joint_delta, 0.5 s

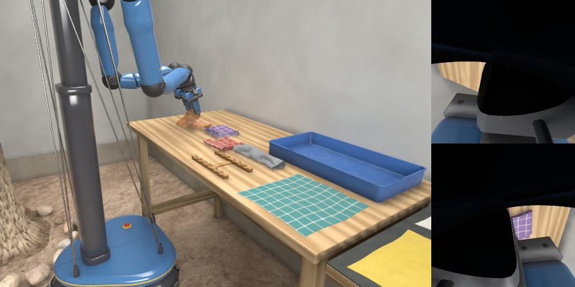R joints -39 11 91 -11 -85 -52, 483 54 94, 33 2 -94, 94 -1 33, 5. L joints -11 -3 107 -3 -84 -80, 482 150 96, 34 -2 -94, -94 1 -34, 5. Torso joints 766. Base. Camera -331 -1378 478, 52 79 -32, 84 -54 1

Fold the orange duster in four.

R529549389529540480495 L514556398507513492495 B500500500
